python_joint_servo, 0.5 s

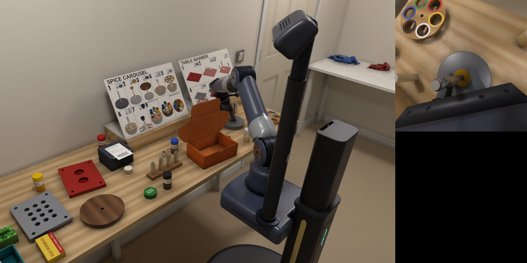R joints 28 64 50 -30 77 -65, 525 -365 47, -34 -37 -86, -74 68 0, 39. Torso joints 519. Base. Camera -453 969 902, 59 -63 -50, -71 -70 5
arm.servo_j([0.481, 1.111, 0.871, -0.522, 1.341, -1.139])
arm.gripper.move(0.039)
torso.move(0.519)
base.move(0.000, 0.000, 0.000)

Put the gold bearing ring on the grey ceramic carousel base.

arm.servo_j([0.479, 1.112, 0.870, -0.521, 1.342, -1.139])
arm.gripper.move(0.082)
